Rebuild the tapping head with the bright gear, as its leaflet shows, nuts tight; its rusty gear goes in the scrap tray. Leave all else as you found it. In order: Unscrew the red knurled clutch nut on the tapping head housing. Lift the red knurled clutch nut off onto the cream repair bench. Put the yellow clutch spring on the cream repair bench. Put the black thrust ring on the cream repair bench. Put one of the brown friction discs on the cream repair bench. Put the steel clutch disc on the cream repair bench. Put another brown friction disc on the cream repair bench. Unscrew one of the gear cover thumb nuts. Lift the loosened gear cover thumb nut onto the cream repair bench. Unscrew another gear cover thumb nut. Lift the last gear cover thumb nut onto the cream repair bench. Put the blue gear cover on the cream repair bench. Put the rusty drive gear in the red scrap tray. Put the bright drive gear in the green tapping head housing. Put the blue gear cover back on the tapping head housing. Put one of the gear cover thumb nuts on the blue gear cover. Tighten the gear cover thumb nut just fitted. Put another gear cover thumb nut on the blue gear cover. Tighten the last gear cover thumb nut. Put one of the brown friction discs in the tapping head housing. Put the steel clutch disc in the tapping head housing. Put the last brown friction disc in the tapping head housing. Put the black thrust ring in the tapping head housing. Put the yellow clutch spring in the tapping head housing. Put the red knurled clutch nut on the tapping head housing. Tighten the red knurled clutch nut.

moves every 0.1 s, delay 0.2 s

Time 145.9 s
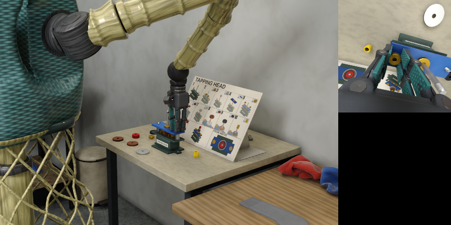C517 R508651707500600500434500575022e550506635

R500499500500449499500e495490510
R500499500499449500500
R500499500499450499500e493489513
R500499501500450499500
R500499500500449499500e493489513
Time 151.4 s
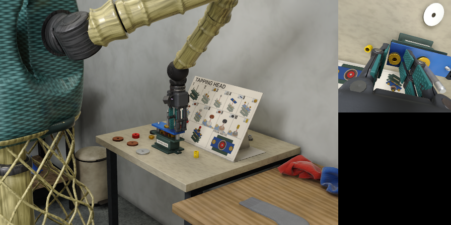C517 R508651707500600500451500587034e550505636

R499500500500548500500
R499500501500531500500e503507494
hold
R500500500
R500500500500500500466
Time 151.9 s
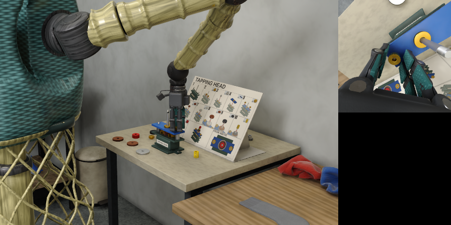C517 R508651707500600499525501597034e552510631

hold
hold
hold
R500499500500497500500
R500499500500480500500
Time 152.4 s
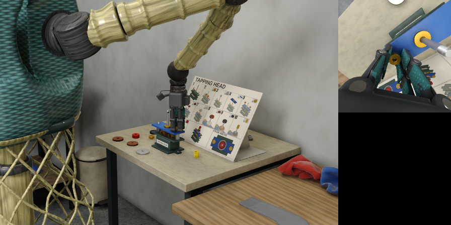C517 R508651707500600500526500597022e552511631

R500499500500461500500e497492507
R500499500500451500500
R500499500500450500500e495489509
R500499500500450500500
R500499500500449500500e495490509
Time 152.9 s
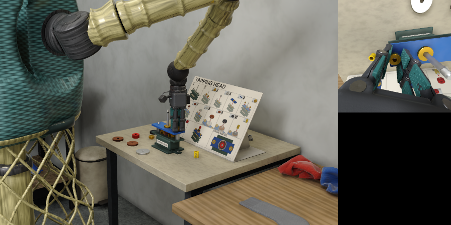C517 R508651707500600500467500594021e551507634

R500499500500449500500
R500499500500449500500e495490510
R500499500499449500500e495490510
R500499500499449500500
R500499500500450500500e493489512
